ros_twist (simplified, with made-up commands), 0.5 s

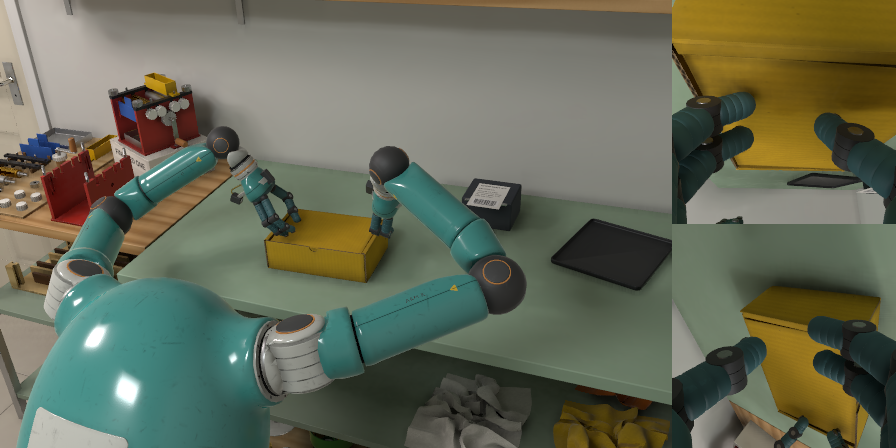R 562 -181 163, 54 27 -79, -83 5 -55, 26, tips 0 -19 145, 12 22 146, -12 25 146. L 574 68 96, 10 -58 -81, 99 13 3, 35, tips 0 27 145, 12 -25 146, -12 -26 146. Base. Camera -698 -751 942, 76 42 -49, 45 -89 -7

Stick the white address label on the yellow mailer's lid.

right_twist: {linear: {x: 0.000, y: 0.000, z: 0.000}, angular: {x: 0.00, y: 0.00, z: 0.00}}
right_gripper: {position: 0.026}
right_thumb: {thumb_x: 0.000, thumb_y: -0.029, thumb_z: 0.009}
right_index: {index_x: 0.000, index_y: 0.016, index_z: 0.005}
right_middle: {middle_x: 0.000, middle_y: 0.006, middle_z: 0.005}
left_twist: {linear: {x: 0.028, y: 0.080, z: 0.089}, angular: {x: 0.49, y: 0.28, z: 0.03}}
left_gripper: {position: 0.026}
left_thumb: {thumb_x: 0.000, thumb_y: -0.004, thumb_z: 0.000}
left_index: {index_x: 0.000, index_y: -0.002, index_z: 0.001}
left_middle: {middle_x: 0.000, middle_y: 0.003, middle_z: 0.000}
cmd_vel: {linear: {x: 0.000, y: 0.000}, angular: {z: 0.000}}
